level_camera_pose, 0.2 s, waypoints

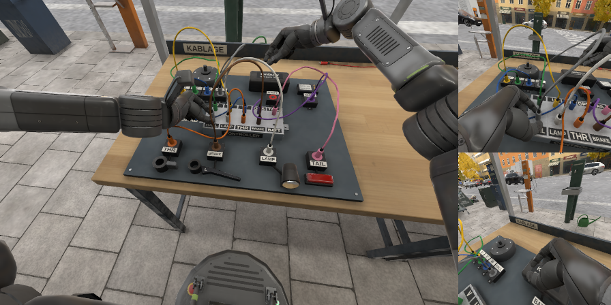R 119 290 555, -66 74 -12, -18 -1 98, 2, tips 15 35 124, 16 60 126, 6 44 74, -10 40 66, -21 39 59. L -62 360 383, 62 76 20, 28 2 -96, 9, tips 14 -31 124, 15 -64 126, 6 -45 68, -10 -42 60, -22 -40 54. Base. Camera 421, -2 82 57, 100 2 0
R530573389434574488482499598002t500500500i500500500m500500500r500500500l500500500 L485590346562576520528502404009t500500500i500500500m500500500r500500500l500500500 B500500500

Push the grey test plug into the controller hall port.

Rm499500500l501500500 L485589346550585516527502404010t500502501i500499500m499501504r500501505l500501504
